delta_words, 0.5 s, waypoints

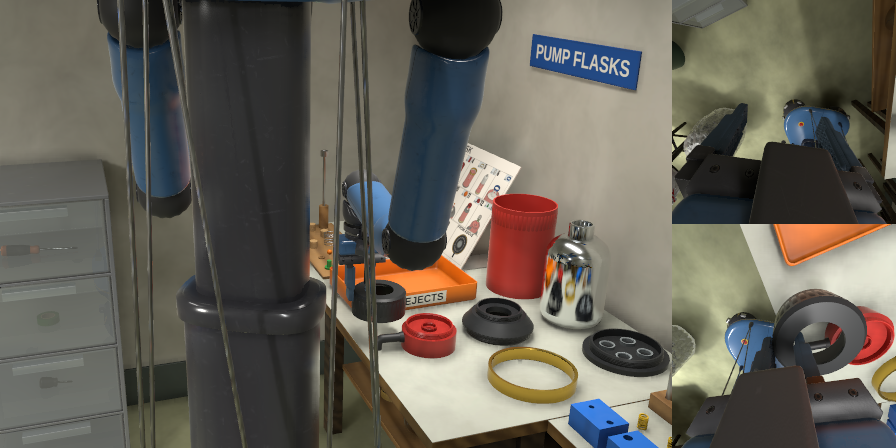R 58 642 1416, 0 100 -1, 98 0 18, 28. L -331 508 1560, 0 100 0, 98 0 -19, 94. Base. Camera 735, 1 33 94, 100 -2 0

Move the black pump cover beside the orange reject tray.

R left 8 down 47 away 13 ccw 1 close 28 L right 0 B500500500
